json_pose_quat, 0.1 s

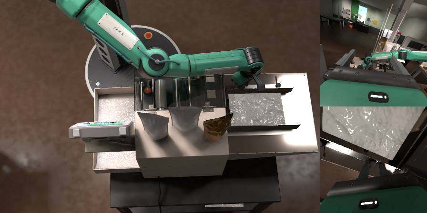R 649 66 949, 2 -10 -100, -18 -98 9, 27. L 423 330 1392, 69 -72 -7, -72 -69 11, 110. Camera 955 -613 2668, -27 21 -94, 73 69 -5
{"right": {"position": [0.649, 0.066, 0.949], "rotation": [0.047, 0.995, -0.092, 0.012], "gripper": 0.027}, "left": {"position": [0.423, 0.330, 1.392], "rotation": [0.305, 0.687, -0.251, 0.610], "gripper": 0.110}}

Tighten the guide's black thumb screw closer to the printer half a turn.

{"right": {"position": [0.650, 0.066, 0.949], "rotation": [0.048, 0.995, -0.091, 0.012], "gripper": 0.014}, "left": {"rotation": [0.304, 0.687, -0.251, 0.610]}}
